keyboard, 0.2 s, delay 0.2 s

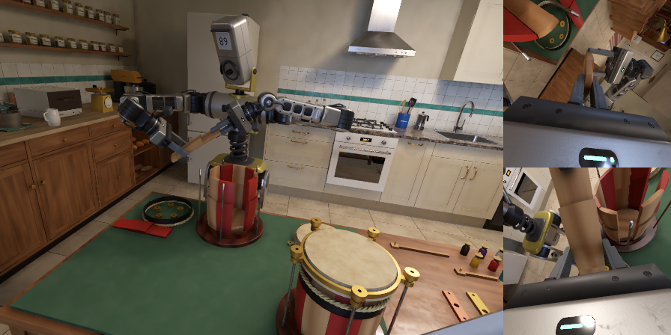R -216 295 897, 70 63 33, 25 22 -94, 54. L -108 229 911, -82 57 -9, -52 -79 -32, 12. Base. Camera 572, 3 36 93, 100 -8 0

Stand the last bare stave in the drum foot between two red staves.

R> a1 r1 z21 L> d1 x12
